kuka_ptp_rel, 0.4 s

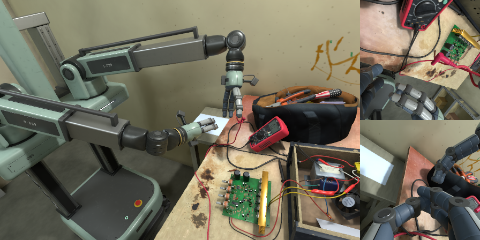R joints -17 76 152 77 -53 -50, 648 218 830, 28 90 -32, 73 2 69, 0, tips 0 7 139, 12 4 146, -12 4 146. L joints 17 94 251 32 -95 109, 718 240 880, 11 -51 -85, 52 -70 49, 126, tips 0 90 134, 12 -63 147, -12 -63 147. Torso joints 537. Camera 933 -313 1288, -52 64 -56, 83 53 -17

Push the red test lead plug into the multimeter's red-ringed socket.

R: PTP_REL {A1 0.67, A2 1.04, A3 6.7, A4 -0.77, A5 -0.89, A6 1.05}
R: GRIP(0.2)
R: SET_thumb({thumb_x 0.0, thumb_y -13.9, thumb_z 8.6})
R: SET_index({index_x 0.0, index_y 11.5, index_z 7.3})
R: SET_middle({middle_x 0.0, middle_y 10.7, middle_z 7.1})
L: PTP_REL {A1 0.65, A2 -0.69, A3 -9.1, A4 -0.05, A5 0.25, A6 -0.92}
L: GRIP(110.7)
L: SET_thumb({thumb_x 0.0, thumb_y -19.3, thumb_z 8.4})
